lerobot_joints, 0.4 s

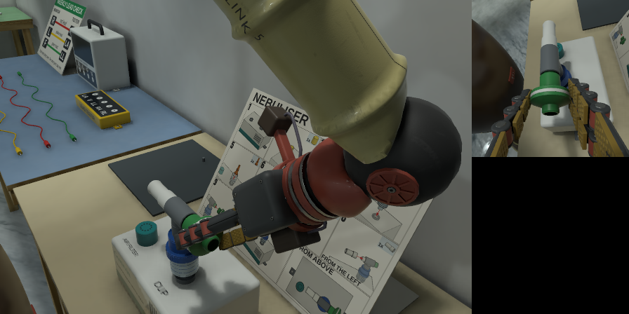R joints 42 14 43 81 23 84 41, 405 -190 216, -19 70 -68, 97 2 -25, 49. Torso joints 251. Camera 198 -529 550, 52 70 -49, 81 -59 1
{"j1.pos": 42.2, "j2.pos": 13.7, "j3.pos": 43.0, "j4.pos": 81.1, "j5.pos": 23.5, "j6.pos": 84.3, "j7.pos": 41.3, "grip.pos": 37, "t1.pos": 251.0}

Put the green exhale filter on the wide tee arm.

{"j1.pos": 41.4, "j2.pos": 13.0, "j3.pos": 43.5, "j4.pos": 82.2, "j5.pos": 24.0, "j6.pos": 83.6, "j7.pos": 41.5, "grip.pos": 30, "t1.pos": 251.1}
